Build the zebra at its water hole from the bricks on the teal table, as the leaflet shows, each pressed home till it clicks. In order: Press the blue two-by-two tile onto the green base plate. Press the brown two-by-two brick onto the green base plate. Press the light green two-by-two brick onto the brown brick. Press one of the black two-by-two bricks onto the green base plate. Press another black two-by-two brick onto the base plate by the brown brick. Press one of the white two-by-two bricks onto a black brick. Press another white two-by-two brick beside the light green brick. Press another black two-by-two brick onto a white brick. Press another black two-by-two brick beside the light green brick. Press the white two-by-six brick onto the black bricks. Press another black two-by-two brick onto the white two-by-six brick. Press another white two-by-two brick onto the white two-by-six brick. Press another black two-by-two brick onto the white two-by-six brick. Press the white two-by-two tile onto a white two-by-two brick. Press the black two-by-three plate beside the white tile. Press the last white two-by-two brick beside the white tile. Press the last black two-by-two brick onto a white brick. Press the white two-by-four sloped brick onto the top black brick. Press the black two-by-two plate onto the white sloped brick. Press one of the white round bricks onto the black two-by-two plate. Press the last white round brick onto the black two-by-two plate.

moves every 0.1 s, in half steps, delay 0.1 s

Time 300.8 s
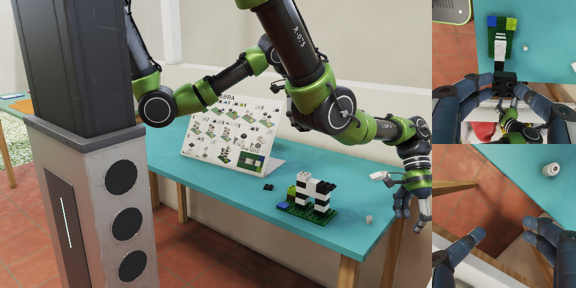C521 R626634449500600500496500600050t500466645i512533646m488533647e554549427 L563577490524596485567495574025t500521644i512479646m488479646e459559480

L504610483513500532500
L500586493511500524500
L500558496508498516500
L497532499
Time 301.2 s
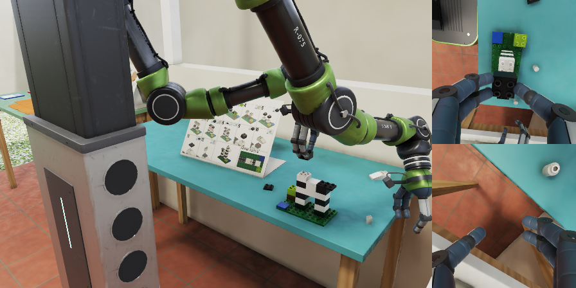C521 R626634449500600500496500600050t500466645i512533646m488533647e554549427 L564599486500600495567504574025t500521644i512479646m488479646e466557477

hold
hold
hold
hold
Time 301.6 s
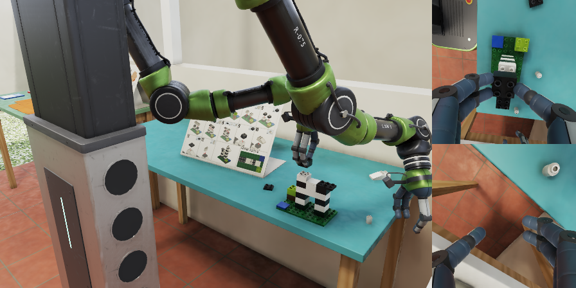C521 R626634449500600500496500600050t500466645i512533646m488533647e554549427 L564603486497600497566505575025t500521644i512479646m488479646e468556477

L498514501500500496500
L498528504500500493500
L498534504
L498528504
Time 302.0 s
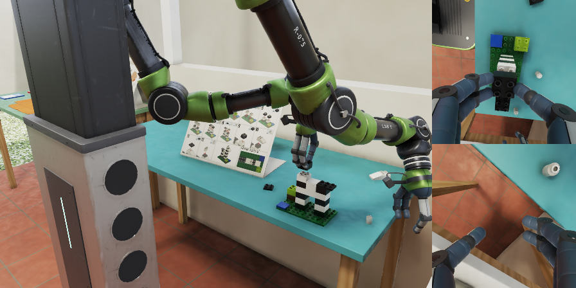C521 R626634449500600500496500600050t500466645i512533646m488533647e554549427 L564606487499600497566503575025t500521644i512479646m488479646e466556477

L498522501
L498516501
L497510499
hold
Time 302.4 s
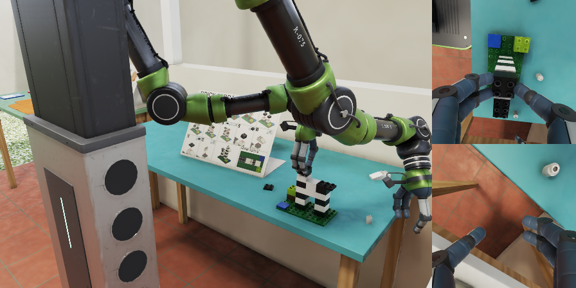C521 R626634449500600500496500600050t500466645i512533646m488533647e554549427 L564610487500600497566503575025t500521644i512479646m488479646e466557477

hold
L496506500
L496510500
L496514500
L496516500
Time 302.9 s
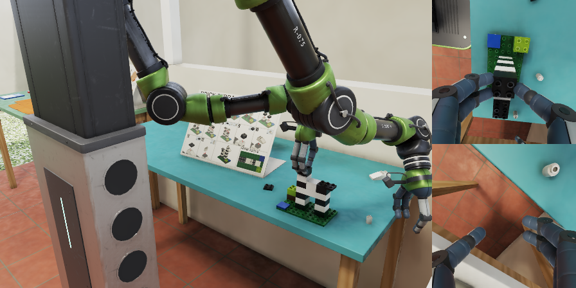C521 R626634449500600500496500600050t500466645i512533646m488533647e554549427 L564610487500600497566502575025t500521644i512479646m488479646e466557477

R498498501 L497518499
L497518499
hold
Lt500470485i500524491m500524491
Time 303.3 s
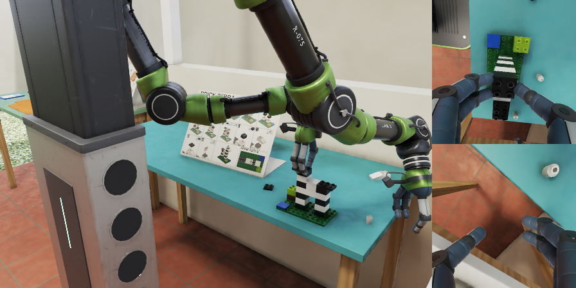C521 R626634449500600500496500600050t500466645i512533646m488533647e554549427 L564611487500600497566502575025t500521644i512479645m488479645e466557477

L496510500
L496500500
hold
hold
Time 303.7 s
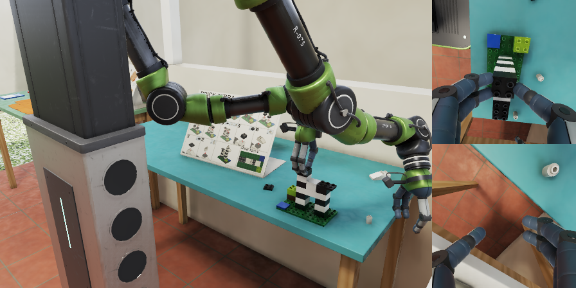C521 R626634449500600500496500600050t500466645i512533646m488533647e554549427 L564611487500600497566503575025t500520644i512479646m488479646e466557477

hold
hold
R487494509 L497500499t500485494i500513496m500513496
R479492519500498500500 L497498499t500499500i500501500m500501500
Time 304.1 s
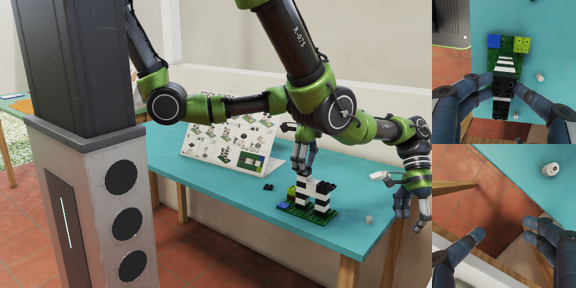C521 R626634449500600500496500600050t500466645i512533646m488533647e554549427 L564611487500600497566503575025t500521644i512478646m488478646e466557477

R470496527 Lt500501500i500499500m500499500
R471500528 L497496499t500502500i500497500m500497500
R479502519 L497488499t500503500i500497500m500497500
R488500510 L497476499t500508500i500492500m500492500
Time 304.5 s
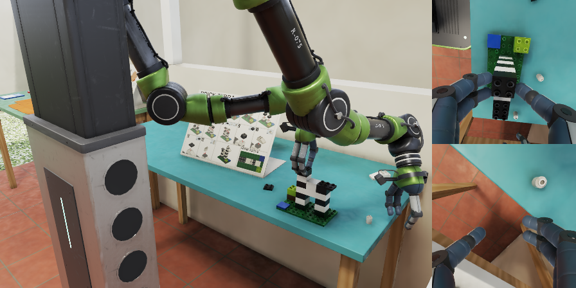C521 R622634453500600500495500600050t500466645i512533646m488533647e551550427 L564611487500600497566503575031t500524644i512476646m488476646e466557477

L497460499t500510500i500492500m500492500
L496448500t500508501i500493500m500493500
L490432506500496500500
L476418515500492500500
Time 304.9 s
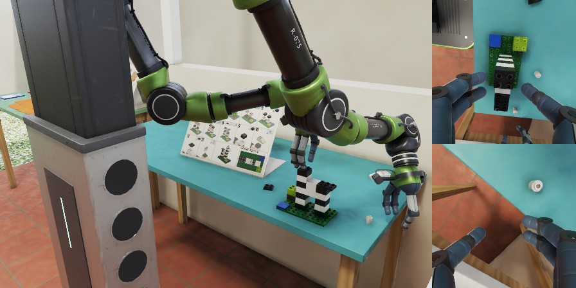C521 R621634454500600500495500600050t500466645i512533646m488533647e551550428 L564605487500600497566502575047t500532645i512469646m488469646e466557477

L455412534500486500500
L434412549500484500500
L414422562501480502500
L405432571501480502500
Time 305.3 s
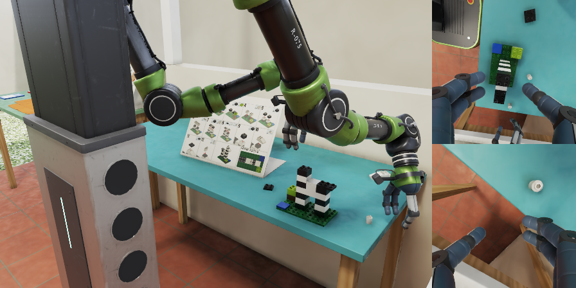C521 R621634454500600500495500600050t500466645i512533646m488533647e551550428 L558591492501600497561502579050t500534645i512467646m488467646e463558478

L397444576501478502500
L394452580501478502500
L392458579501476502500
L393462581502476503500
